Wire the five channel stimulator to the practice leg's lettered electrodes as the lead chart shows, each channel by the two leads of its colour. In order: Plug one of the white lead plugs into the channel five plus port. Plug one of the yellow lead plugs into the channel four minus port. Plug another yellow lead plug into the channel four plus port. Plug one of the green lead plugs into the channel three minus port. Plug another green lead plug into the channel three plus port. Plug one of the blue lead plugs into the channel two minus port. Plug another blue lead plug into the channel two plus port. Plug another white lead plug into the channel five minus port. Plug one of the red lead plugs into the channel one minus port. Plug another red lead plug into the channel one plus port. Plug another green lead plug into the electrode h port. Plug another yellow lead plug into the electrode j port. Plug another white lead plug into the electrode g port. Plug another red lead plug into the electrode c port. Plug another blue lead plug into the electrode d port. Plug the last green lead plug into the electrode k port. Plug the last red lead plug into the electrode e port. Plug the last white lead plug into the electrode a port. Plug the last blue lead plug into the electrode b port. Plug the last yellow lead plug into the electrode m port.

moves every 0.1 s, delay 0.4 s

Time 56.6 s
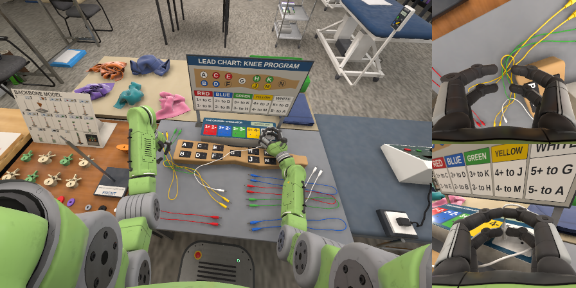C555 R564670388468499595595499532000t519493633i518504632m482510631r482490631e560646260 L437674354500600500548500588019t518518630i518483630m482483630r482517630e449626279

R500499499
R500498499
hold
R500498499t500520482i500471474m500474479r500527479
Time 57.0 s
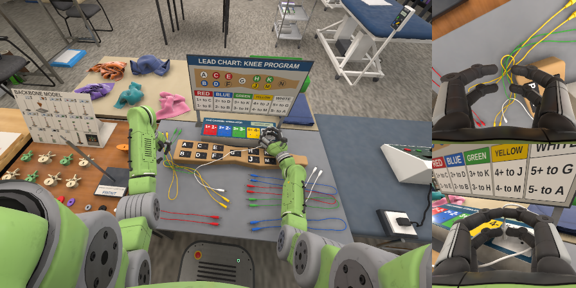C555 R564670388468499595595499532000t519493633i518504632m482510631r482490631e560646260 L437674354500600500548500588019t518518630i518483630m482483630r482517630e449626280

Rt500517486i500476480m500478484r500522484
Rt500513490i500481486m500483490r500517490
R500498499t500512491i500483488m500485491r500515491
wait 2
Rt500513490i500481486m500484490r500517490
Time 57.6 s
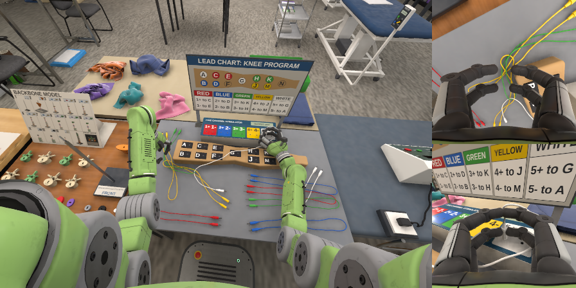C555 R564669388468500595595500532000t519493633i518504632m482510631r482490631e559646259 L437674354500600500548500588019t518518630i518483630m482483630r482517630e449626279

R500499499t500511491i500484488m500486491r500514491 L503496496
R500500499t500503495i500495493m500494495r500506495 L510490492
Rt500493499i500508497m500504499r500496499 L520489485
Rt500490499i500513499m500507500r500492500 L531493477500499500500
Rt500489499i500514500m500508500r500492500 L540498470499498500500
Rt500495499i500508500 L545503466499498500500
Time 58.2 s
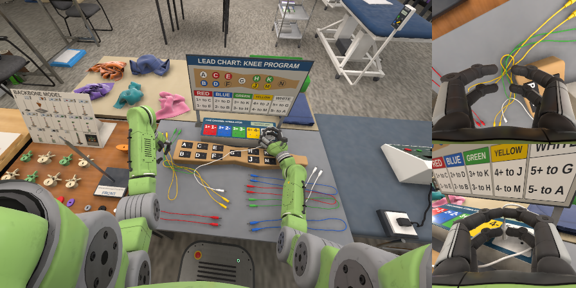C555 R564669388468500595595500532000t519493633i518504633m482510631r482490631e559646259 L437673353500600500548500588019t518518630i518483630m482483630r482517630e449626278

R500500497i500503500m500502500r500498500 L547507465
R501499494 L547509464
R503498489 L547511464
R505495483r500501500 L547513465500501499500
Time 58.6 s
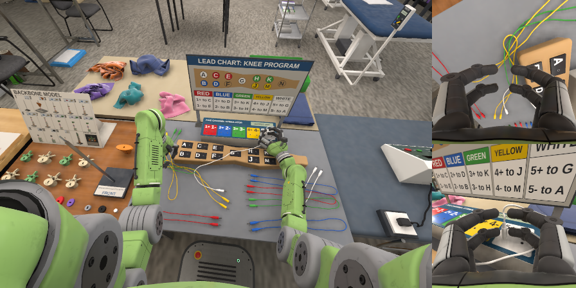C555 R564669388468500595595500532015t519484631i518515630m482516630r482484630e559646259 L449670345499600500546500589019t518518630i518483630m482483630r482517630e453627269

R508493476 L547515465500502499500
R510492470 L547517465499504499500
R511491467 L544518467499505499500
R511489465 L538519471499505499500
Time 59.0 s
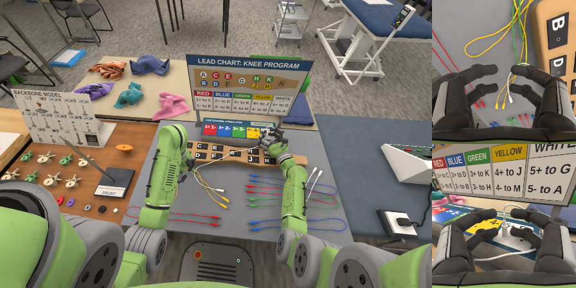C555 R565669386468500595595500532020t519482630i518518630m482518630r482482630e559647257 L469673330499600500546500589019t518518630i518483630m482483630r482517630e455630257

R514485473500498499500 L530519478500505499500
R519480487500496496500 L521518485500504499500
R523480499499491490500 L512513491500503498500
R523487503497485483500
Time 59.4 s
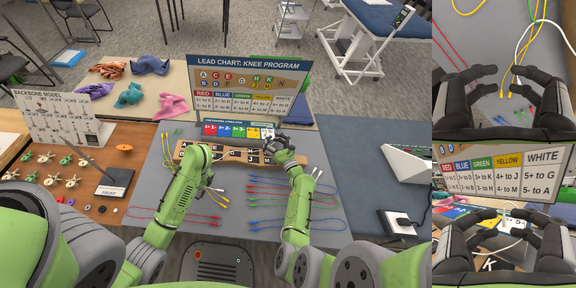C555 R569666374468500595595500532020t519482630i518518630m482518630r482483630e556649247 L488680316499600501550500587019t518518630i518483630m482483630r482517630e454635250

R522494503495480477500 L501501499
R520497502494477474500
R518499500494476473500
R516499499494476473500
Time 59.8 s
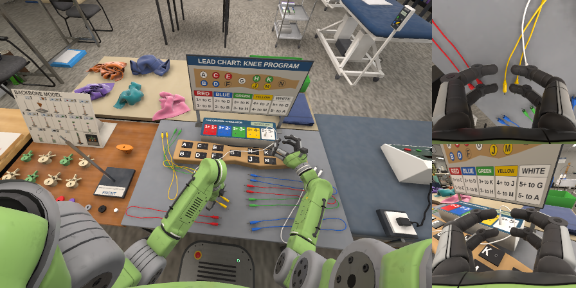C555 R576659367463503593592494538020t519482630i518518630m482518630r482483630e557649246 L498687309499600500555500584019t518518630i518483630m482483630r482517630e453638248

R514500498493477473500
R513500498493476473500
R511501497494476473500
R510502496494476473500
